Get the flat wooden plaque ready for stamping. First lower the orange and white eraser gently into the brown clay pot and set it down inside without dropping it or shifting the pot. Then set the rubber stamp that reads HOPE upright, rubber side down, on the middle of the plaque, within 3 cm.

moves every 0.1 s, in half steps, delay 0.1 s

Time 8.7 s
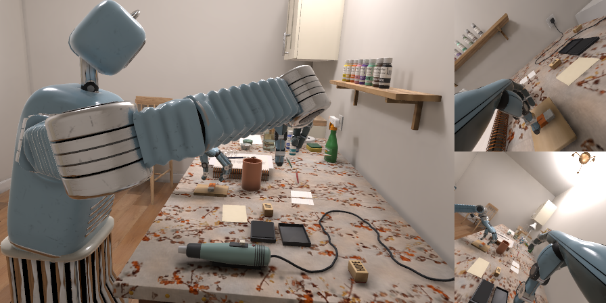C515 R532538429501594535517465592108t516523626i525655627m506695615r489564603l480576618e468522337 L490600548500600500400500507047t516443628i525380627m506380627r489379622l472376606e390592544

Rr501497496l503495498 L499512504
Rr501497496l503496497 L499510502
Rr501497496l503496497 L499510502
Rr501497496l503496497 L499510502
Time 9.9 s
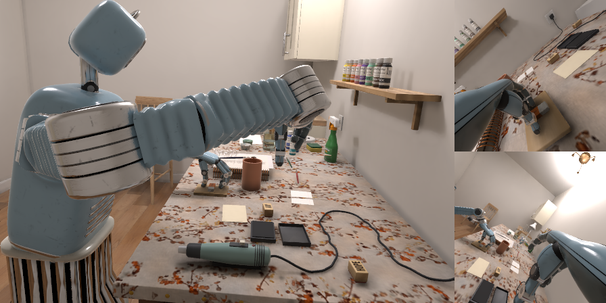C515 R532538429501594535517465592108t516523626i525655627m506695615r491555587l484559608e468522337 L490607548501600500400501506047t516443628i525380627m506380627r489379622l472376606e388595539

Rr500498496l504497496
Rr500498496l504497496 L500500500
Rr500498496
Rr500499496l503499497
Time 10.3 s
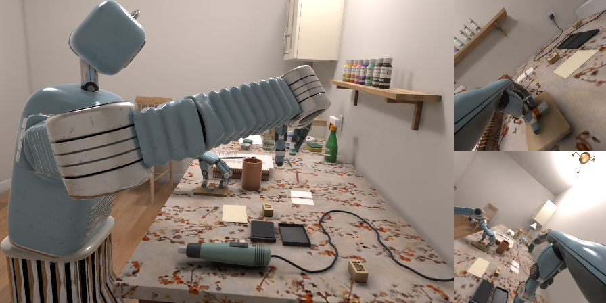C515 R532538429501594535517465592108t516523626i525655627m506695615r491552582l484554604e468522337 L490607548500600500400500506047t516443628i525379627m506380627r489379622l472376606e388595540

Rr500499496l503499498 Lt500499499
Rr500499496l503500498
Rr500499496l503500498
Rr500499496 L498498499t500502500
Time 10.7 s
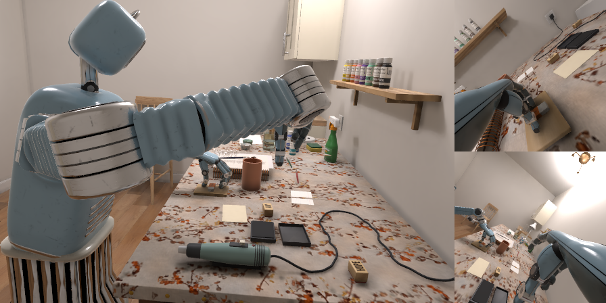C515 R532538429501594535517465592108t516523626i525655627m506695615r492551577l484552601e468522337 L490607548500600500400500506044t517440627i525379627m506380627r489379622l472376606e388595540

Rr500499496l503500498
Rr500500497l503500498
Rr500500497
Rl503500498
Rr500501498 Lt500498500i500502500m500502500r500502500l500503500
Rl503500498 Lt500495499i500505500m500505500r500505500l500505500
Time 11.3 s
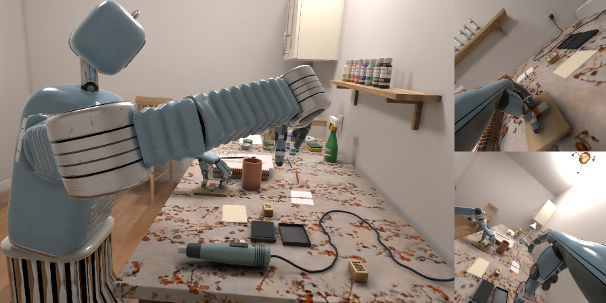C515 R532538429501594535517465592108t516523626i525655627m506695615r492551572l484551599e468522337 L490607548500600500400500506046t516442627i525379627m506380627r489379622l472376606e388595540

Rr499501498 L500500500i500505500r500505500l500505500
Rr499501498l503500498 Lt500495499i500505500m500505500r500505500l500505500
Lt500495499i500505500m500505500r500505500l500505500
Rr500501498l503500498 Lt499495502i500505500m500505500r500505500l500505500
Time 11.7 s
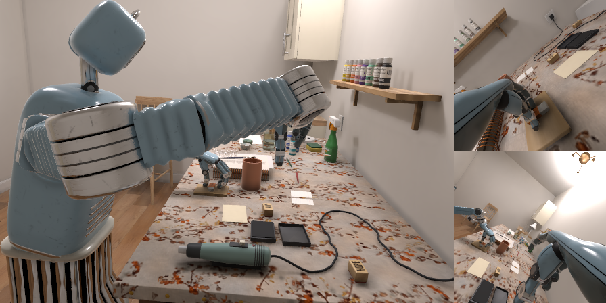C515 R532538429501594535517465592108t516523626i525655627m506695615r491553569l485550597e468522337 L490607548500600500400500506033t517435627i525386627m506386627r489385622l472383606e388595540

Lt499495500i500505500m500505500r500505500l500505500
Rr500501498l503500498 Lt500494499i500505500m500505500r500505500l500505500
Li500505500m500505500r500505500l500505500
Rr499501498l503500498 Lt500497500i500505500m500505500r500505500l500505500
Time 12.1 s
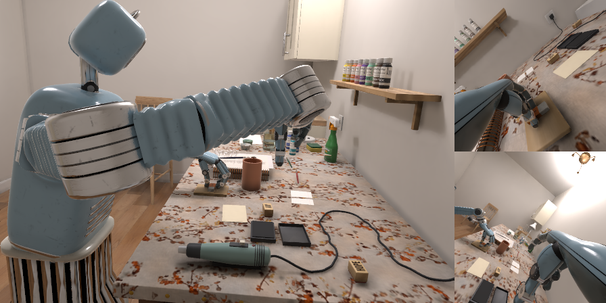C515 R532538429501594535517465592108t516523626i525655627m506695615r492554567l485550595e468522337 L490607548500600500400500506020t516428627i525392627m506392627r489391622l472389606e388595540

Lt500501501i500501500m500500499r500505500l500504500
Rr499501499 Lt500497499i500502499m500501499
Rr500501499l502501498 Lt501494498i499503499
Rr500501499 Lt501493498i499504499m500502500
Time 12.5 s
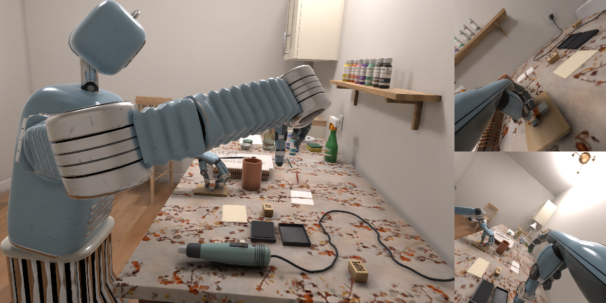C515 R532538429501594535517465592108t516523626i525655627m506695615r491555565l485550595e468522337 L490607548500600500400500506019t516428628i525393627m506392627r489396622l472394606e388595540

Rr500501499l502500498 Lt501493499i499508499m500506500r500504500l500504500
Rr500501499l503500497 Lt501491496
Rr500501499 Li500507499
Rr499501499
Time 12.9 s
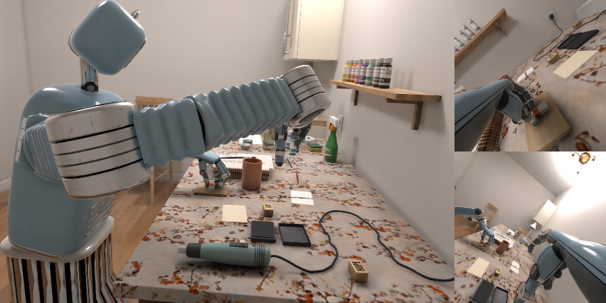C515 R532538429501594535517465592108t516523626i525655627m506695615r491557564l485550592e468522337 L490607548500600500400500506017t516428628i525394627m506394628r489400622l472397606e388594540

Rl502500498 L501490498
Rl502500498 L503476497499502502500
Rl502500498 L509454488495504507500
Rl502500498 L515432478488506513500
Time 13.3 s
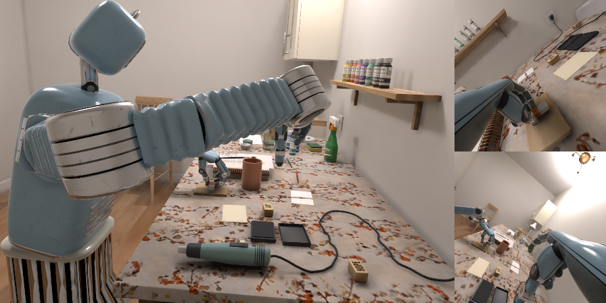C515 R532538429501594535517465592108t516523626i525655627m506695615r490558562l485549591e468522337 L490605548500600500400500507017t516427626i525394627m507394628r489401622l472398606e389593542

Rl502500498 L527428459479512520500
R497500501l502500497 L541436441469518529500
R490502513 L549442427464520535500
R478504528 L551446417464520537500
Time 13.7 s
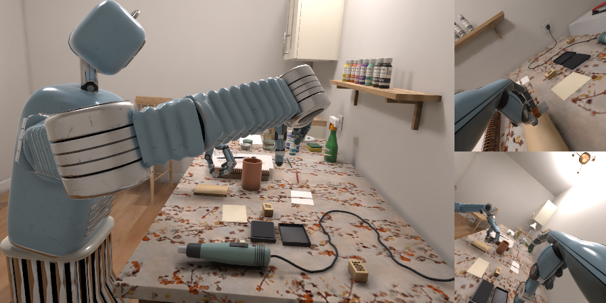C515 R531538430501594535518465592108t516523626i525655627m506695615r490558562l485549589e468522337 L497589537480596482403484519017t516427626i525394627m507394628r489401622l472398606e412578562

R462506545r500500501l503500497 L550448412463522539500
R450510560 L551448411461522538500
R445512568 L552448409461520538500e625448500
R443512568r500500501l502500497 L550450408459520537500e623468483
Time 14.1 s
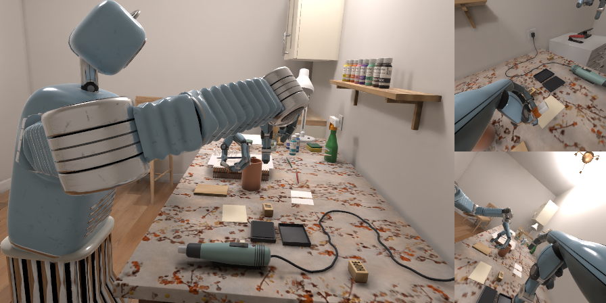C515 R523540441501594535518466592108t516523626i525655627m506695615r490558562l485549588e467520337 L507577516449578463416465542017t516427626i525394627m507394628r489401622l472398606e440563567

R455518559 L547450405459520537500e621488467
R467526549 L546450402459520537500
R483534538l502500497 L542454405462518535500
R495540528 L537460414467516530500
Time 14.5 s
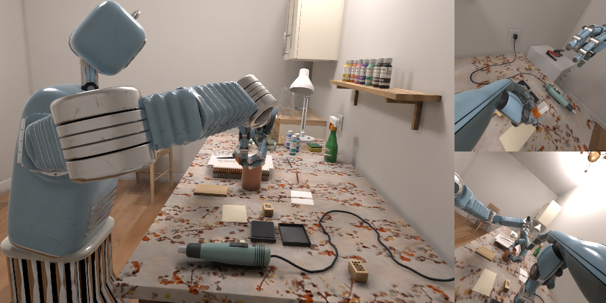C515 R514544452501594535518466592108t516523626i525655627m506695615r491558562l485549587e469518339 L514566498426550455434458563017t516427626i525394627m507394628r489401622l472398606e460562561

R500542522 L526470435476512523500
R501538520l503500497 L513484462487506512500
R499534519 L504494484492502503500
R498530516
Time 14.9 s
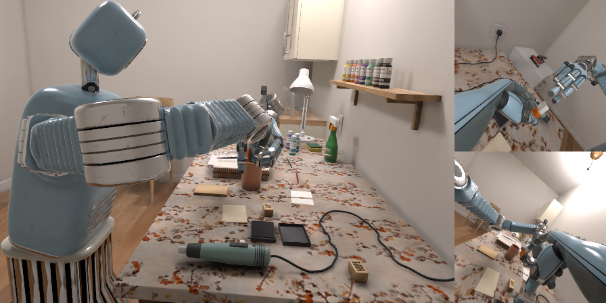C515 R514554458501594535517465592108t516523626i525655627m506695615r491558562l485549585e474522342 L520558484414527457449460576017t516427626i525394627m507394628r489401622l472398606e475564550

R501522513l502500497
R499514508 L499498497
R499506504
Rl503500497
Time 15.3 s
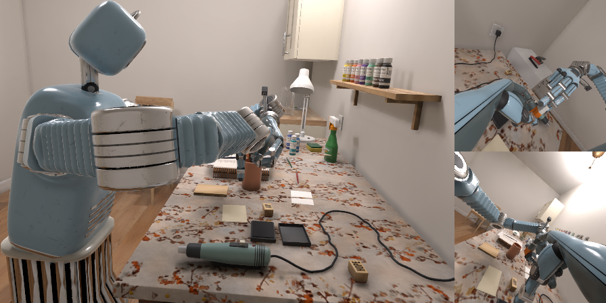C515 R514558460501594535517465592108t516523626i525655627m506695615r491558562l484549583e476523343 L520558484414527456449461577017t516427626i525394627m507394628r489401622l472398606e475565550

L500500500
R500500500
Ri500505498m500497502l502500497
Ri500506497m501494505
Ri500506497m501494505
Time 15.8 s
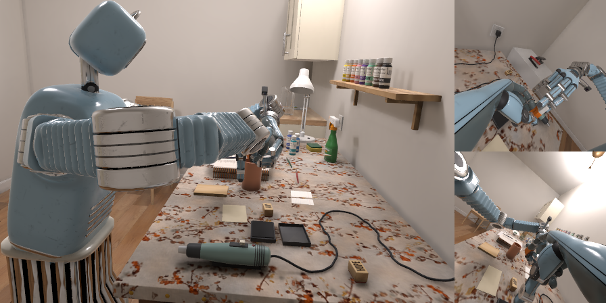C515 R514558460501594535517465592108t516523626i525658626m506693617r491558562l484549581e476523344 L520558484414527456448461577017t516427626i525394627m507394628r489401622l472398606e475565550

Ri501505498m501494505l503500497
Rm500494504
Ri500502499
Rm500497502l502500498
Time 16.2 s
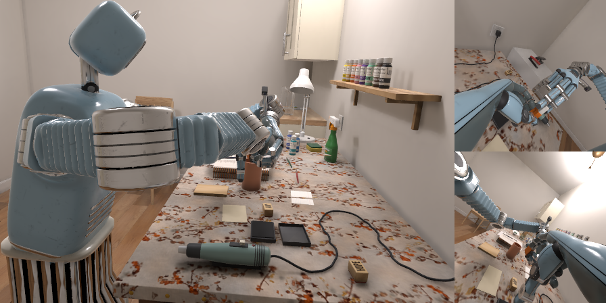C515 R514558460501594535517465592108t516523626i526664624m507686622r491558562l484549579e476523344 L520558484414527456448461577017t516427626i525394627m507394628r489401622l472398606e475565550

Ri500501500m500497501 Lt502492497m500505498
Ri500502500l502501498
Rm501498501l502501498
Ri499502499l502501498
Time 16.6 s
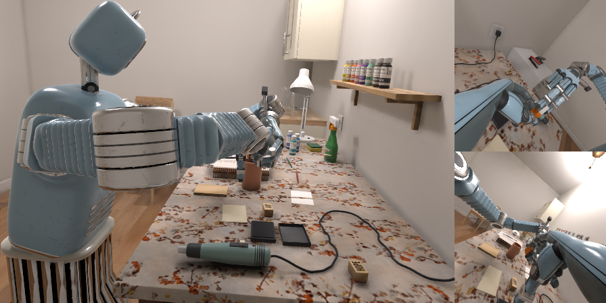C515 R514558460501594535517465592108t516523626i526665624m506683624r491558562l484549578e476523344 L520558484414527456449461577017t517428626i525394627m507394627r489401622l472398606e475565550

Ri498502498l502500497
hold
Ri498502498l502500497 Lt501493498i499506499
Lt500497499i499503499m500502499
Rm501498501l502501498 Lt500501500i500499500m500499500
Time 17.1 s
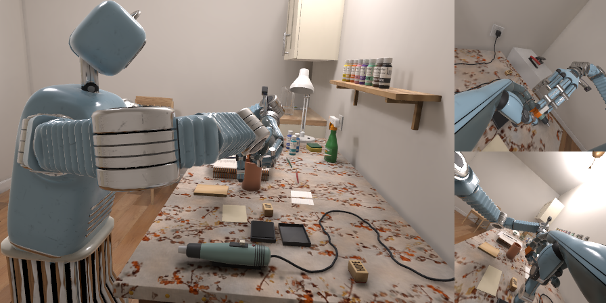C515 R514558460501594535517465592108t516523626i525665623m506683624r491558562l483549575e476523344 L520558484414527456448461577017t517428626i525394627m507394627r489401622l472398606e475565550

Ri498502499l502501498 Lt500502500i500497500m500497500r500497500l500497500
Rl502501498 Lt500503502i500495500m500495500r500495500l500495500
Ri498502500l502501497 Lt500512500i500487500m500489500r500483500l501484501
Ri499501500 Lt500513501i500487500m500488500r500485501l501486500
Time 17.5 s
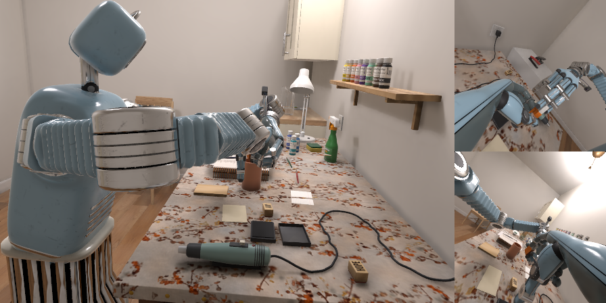C515 R514558460501594535517465592108t516523626i525665623m505682624r491558562l483550574e476523344 L520558484414527456449461577026t517432628i525390627m507390627r489396622l472394606e475565550

Rl502501497 Li500492500r500486500l500487499
Ri499500500 Lt500504500m500497500l500492499
Ri500500499l502501498 Lt500499498r500496499
Rl502501498
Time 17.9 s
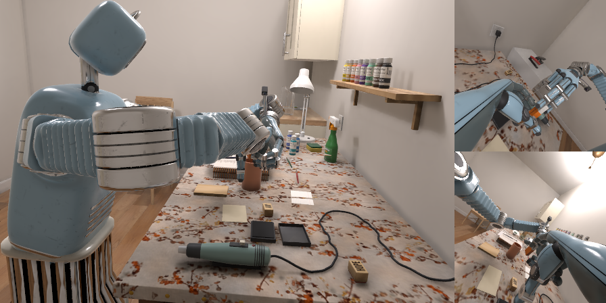C515 R514558460501594535517465592108t516523626i525665624m505682624r491558562l483550571e476523344 L520558484414527456448462577049t516445629i525379627m507379627r489380623l472378606e475565550

Rl502501497
Ri500502499
Ri500503499
Ri499502500l502500497
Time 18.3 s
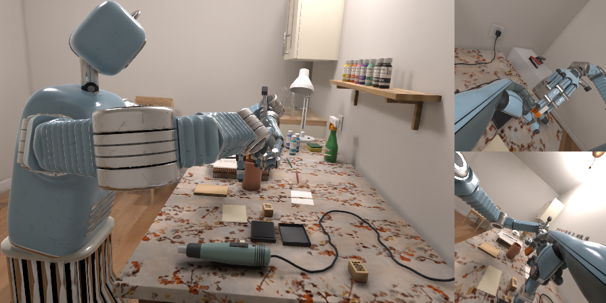C515 R514558460501594535517465592108t516523626i526664623m506682624r491559562l483551570e476523344 L520558484414527456448461577047t516442628i525379627m507380627r489379622l473376606e475565550

hold
Ri498501500l502501498
Ri497500500l502501498
Ri497500499e503518499
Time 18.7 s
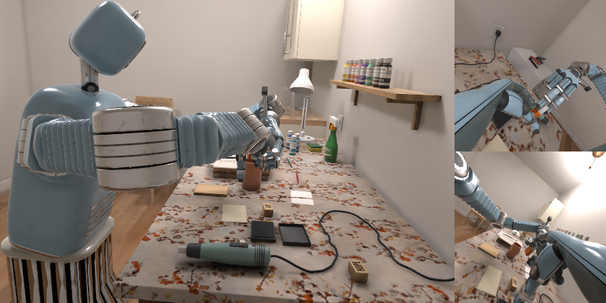C515 R514558460501594535517465592108t516523626i526665624m506682624r491559562l482551568e476523344 L520558484414527456448461577047t516442628i525379627m507380627r489379622l473376606e475565550

Ri497501498l502501498
R499498497i498502498 L507498503
R499494497i499503498l502501498 L517492511
R499484491i500503499 L533486524503498499500
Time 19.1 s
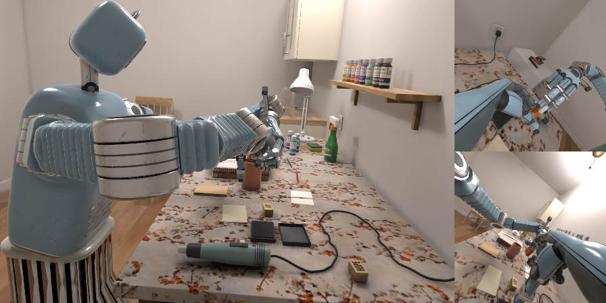C515 R514558460501594535517465592108t516523626i525665623m505682624r491559562l482552567e476525343 L521558485414527456448462577047t516442628i525379627m507380627r489379622l473376606e476564550

R500472489l501501498 L545480538506496496500
R501470507498500499500i500502500l501501498 L546472564516490487500e512440507
R503478536494500500500i500501500 L539464587527484476500e491420529
R506494571491500501500i500499500l502501498 L530462603533478470500e476420538
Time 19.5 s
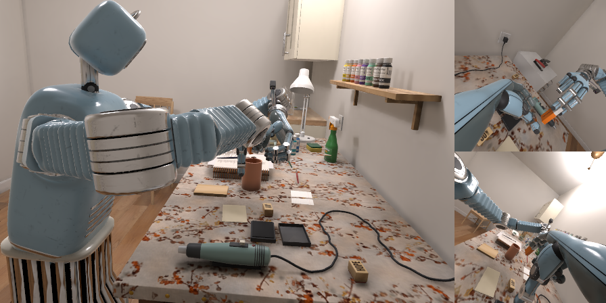C515 R515554459501594535518466592108t516523626i526666623m505682624r491558562l481552565e475522343 L530554493417533455444460572047t516442628i525379627m507380627r489379622l473376606e480556548

R510512599489500500500l502501498 L525462609536474469500
R513520613487500499500i499499500e553426616 L526460614539474466500
R513520617486502499500i498500500l501501498 L524458613540474464500
R514520616486502499500i497501499l501501498 L522458612540474464500
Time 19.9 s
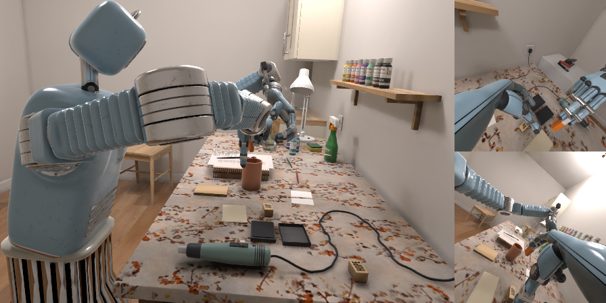C515 R517556482500597525517475595108t516523626i526664624m506682624r491558562l481553564e488507369 L538546520440566455421459546047t516442628i525379627m507380627r489379622l473376606e471538558

R513520617487502499500l501501498 L523460610540474464500
R515522618487502499500i497502499l501501498 L523462608541474467500
R514522620488502497500i498503499l501501498 L523462610541474467500e451464519
R514522622488502497500i499503499l501501498 L523462608540474464500e453470520
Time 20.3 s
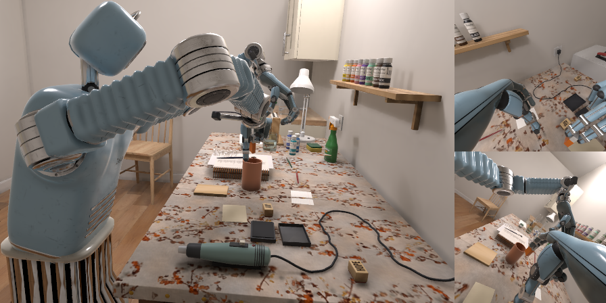C515 R520560504499599516518485597108t516523626i525664623m505682624r491559562l481554562e492502392 L543540542464587467407469521047t516442628i525379627m507380627r489379622l473376606e465531561

R513522619488502497500i500503499l501501498 L522464606540474464500e458480518
R512522610488500497500i500502499l501501498 L521468597536476469500
R511524595490500498500i500501499 L520474579532480474500
R507518563494502498500i500500499l501501498e487540575 L512480550523488481500e480494507
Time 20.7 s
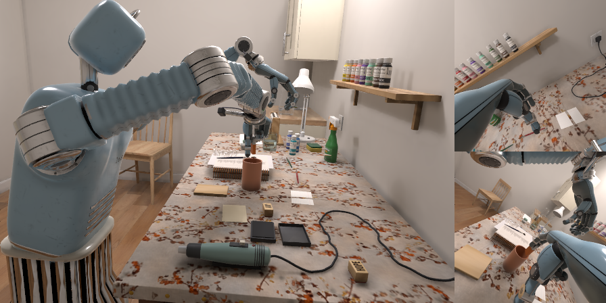C515 R523566531499600504517497598108t516523626i526666623m505682624r491559562l480555560e490510427 L550532568493599492400493494047t516442628i525379627m507380627r489379622l473376606e454526565

R503514531e494528536 L506490524513494490500e488496504
R503506510501502498500i499500499e499512513 Le495496502
Ri498500500l501501499
R498502499
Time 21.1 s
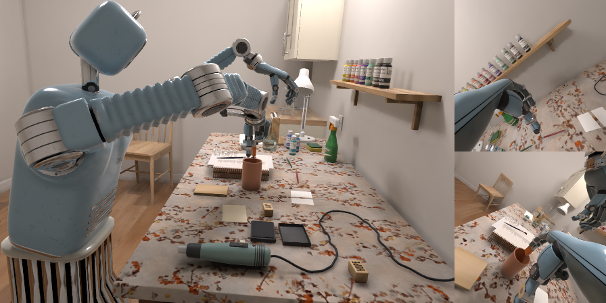C515 R524568538500600501518499598108t516523626i526665623m506682624r491558562l480556559e490513432 L552530574500600500401500490047t516442628i525379627m507380627r489379622l473376606e453525565

Ri498500501l501501499
Ri498499501l501501499
Ri498500501
Ri498501500l501501499
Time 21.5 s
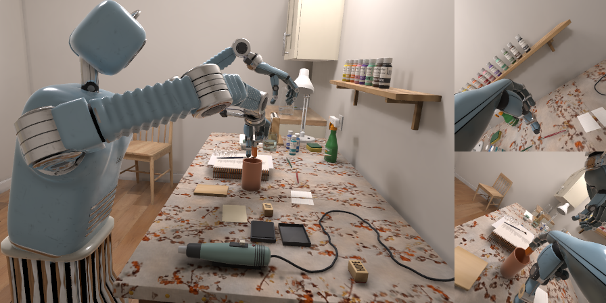C515 R524569538500600501518499598108t516523626i525664624m506682624r491559562l480556558e490514432 L552531574500600500401500490047t516442628i525379627m507380627r489379622l473376606e452525565

Ri499503499
Ri499504497l501501499
Ri500502498
Ri500502498l501501499
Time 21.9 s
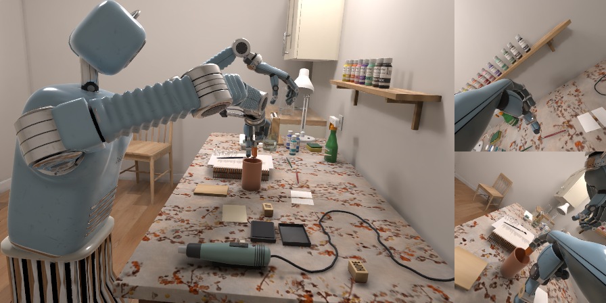C515 R524569538500600501518499598108t516523626i525665624m505682624r491559562l480557558e490514432 L552531574500600500401500490047t516442628i525379627m507380627r489379622l473376606e452525565

hold
hold
Ri499501499l501501499
hold
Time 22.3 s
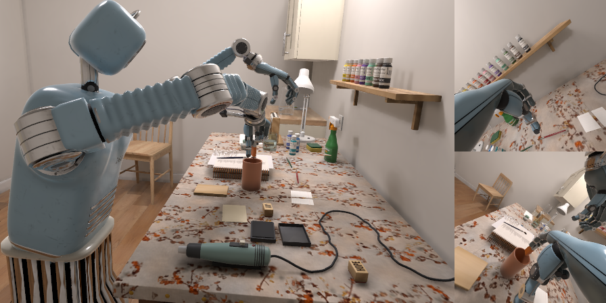C515 R524569538500600501518499598108t516523626i526665623m506682624r491559562l480557557e490514432 L552531574500600500401500490047t516442628i525379627m507380627r489379622l473376606e452525565

Ri499500500
hold
R500502500i498500501
R500508500
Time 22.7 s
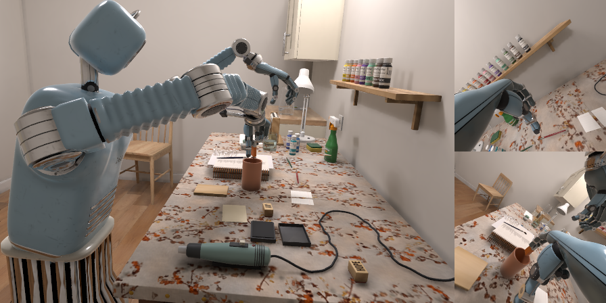C515 R524569538500600502518499598108t516523626i526665623m506682624r491559562l479557557e490514432 L552531574500600500401500490047t516442628i525379627m507380627r489379622l473376606e452525565

R501520503498500499500
R501530503i498501499
R500536504498500499500
R503538503497500501500i499502498
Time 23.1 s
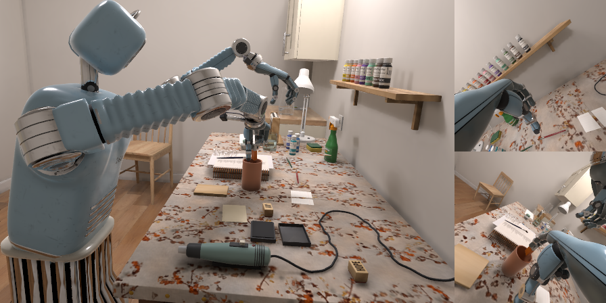C515 R524573538500600500518500598108t516523626i525664624m506682624r491559562l479557557e490516433 L552531574500600500401500490047t516442628i525379627m507380627r489379622l473376606e452525565

R501540503i499502498e505536509
R500540504498500499500i500502498e503536503
R499540504e503536508
R500538504498500499500e501536509
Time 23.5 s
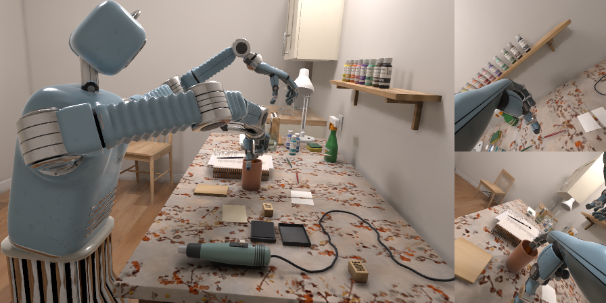C515 R524582539500600499518501598108t516523626i525665623m505682624r491559562l479557557e490523435 L552531574500600500401500490047t516442628i525379627m507380627r489379622l473376606e452525565

R500540504497500501500i499501500e498538510
R501542503496500500500i499499502e496540509
R501534503i498498502e496534509
R499528502i498498502e498528506
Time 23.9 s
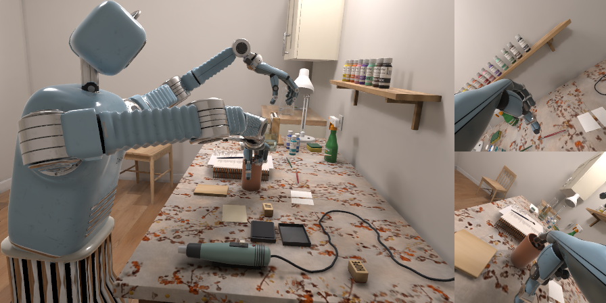C515 R525591540499600496518504598108t516523626i526665623m506682624r491559562l479557557e490532438 L552531574500600500401500490047t516442628i525379627m507380627r489379622l473376606e452525565

R499520502i498500500e500522506
R502514501i499502499e499516502
R499508502i499503498e499514504
R497508501i500503498e499514502
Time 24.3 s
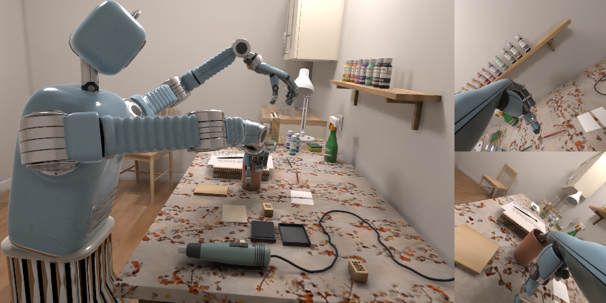C515 R525596541499600496518504598108t516523626i525663625m506682624r491559562l479557557e489537439 L552531574500600500401500490047t516442628i525379627m507380627r489379622l473376606e452525565

R500508500i500502498
R500508500i500502498
R500504500i500502498
R498502499498498499500
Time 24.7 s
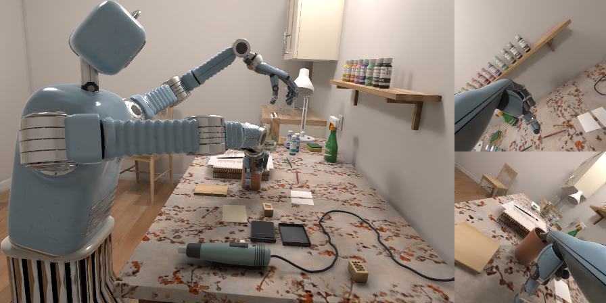C515 R525598541499600496518504598108t516523626i526665623m506682624r491559562l479557557e489539439 L552531574500600500401500490047t516442628i525379627m507380627r489379622l473376606e452525565

hold
Ri499501500
R501500498i498498502
Ri497498502
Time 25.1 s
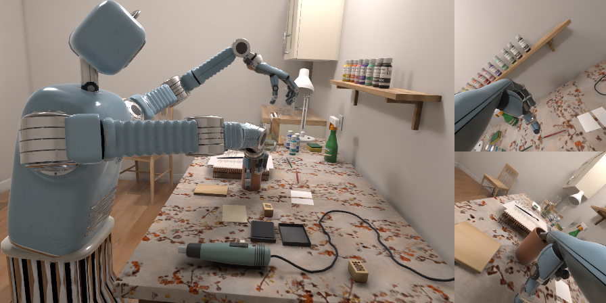C515 R525598541500600495517505598108t516523626i526666623m506682624r491559562l479557557e489539440 L552531574500600500401500490047t516442628i525379627m507380627r489379622l473376606e452525565

Ri497498502
hold
Ri498501500
Ri499503498
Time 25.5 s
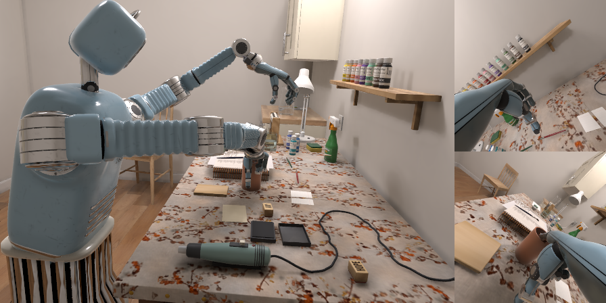C515 R525599541500600495517505598108t516523626i525663625m506682624r491559562l479557557e489540440 L552531574500600500401500490047t516442628i525379627m507380627r489379622l473376606e452525565

Ri500502498m500504498
Ri501502498m500504497
Ri501502498m500505497
Ri502502498m500505497
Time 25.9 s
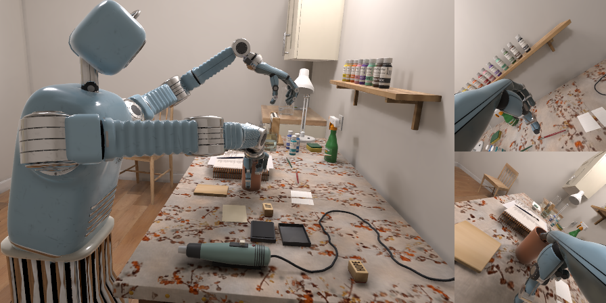C515 R525599541500600495517505598108t516523626i525665623m506685622r491559562l479557557e489540440 L552531574500600500401500490047t516442628i525379627m507380627r489379622l473376606e452525565

hold
Ri501500500m500504498
Ri500498502m499503498
Ri498498502m499501499
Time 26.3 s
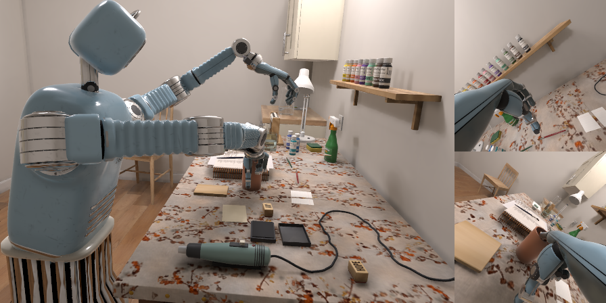C515 R525599541500600495517505598108t516523626i527666622m506688621r491559562l479557557e489540440 L552531574500600500401500490047t516442628i525379627m507380627r489379622l473376606e452525565

Ri498498502m498500500
Ri497498502m498499500
hold
Ri500498501m499499500
Ri502499500
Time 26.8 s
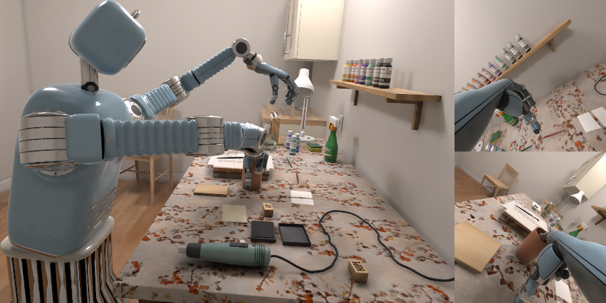C515 R525598541500600495517505598108t516523626i524665624m505686621r491559562l479557557e489539440 L552531574500600500401500490047t516442628i525379627m507380627r489379622l473376606e452525565

Ri504500499m499503498
Ri504501498
Ri503502498m500503498
R498500499i501502499m500503498
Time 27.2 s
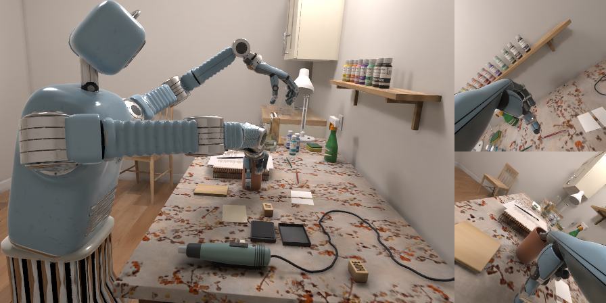C515 R525599541500600495517505598108t516523626i527665623m504687621r491559562l479557557e489540440 L552531574500600500401500490047t516442628i525379627m507380627r489379622l473376606e452525565

Ri498500501m500503498
Ri496498502
Ri496498502m499503498
R500500500i497498502
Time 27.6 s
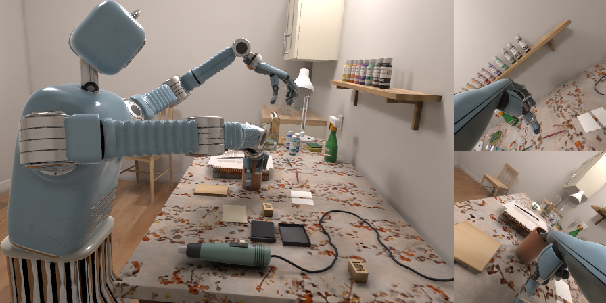C515 R525599541499600495517505598108t516523626i525666623m505688621r491559562l479557557e489539440 L552531573500600500401500490047t516442628i525379627m507380627r489379622l473376606e452525565

Ri499498502m499504498
Ri501497502m499504497
Ri503497502
Ri504498501
